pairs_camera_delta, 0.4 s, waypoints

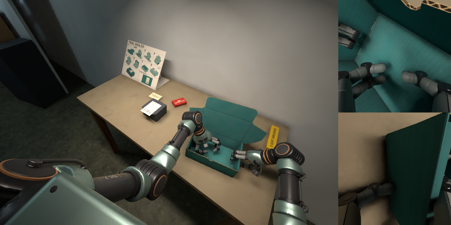R 332 247 713, -47 39 79, -76 -64 -13, 10, tips 0 -11 126, 12 17 131, -12 15 133. L 219 207 748, 49 77 42, -87 43 23, 24, tips 0 20 126, 12 -22 130, -12 -22 131. Base. Camera 694, 0 -70 -71

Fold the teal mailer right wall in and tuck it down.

R: position x=+10 y=-4 z=+10 rotation rx=+17.2 ry=+6.7 rz=-6.6 grip=-10 thumb thumb_x=+0 thumb_y=+9 thumb_z=-5 index index_x=+0 index_y=-8 index_z=-5 middle middle_x=+0 middle_y=-12 middle_z=-7 | L: position x=-4 y=+16 z=+14 rotation rx=-0.2 ry=+1.8 rz=-0.7 grip=+14 thumb thumb_x=+0 thumb_y=+13 thumb_z=+6 index index_x=+0 index_y=-1 index_z=+0 middle middle_x=+0 middle_y=+0 middle_z=+0 | base forward=+0 left=+0 turn_left=-0.1
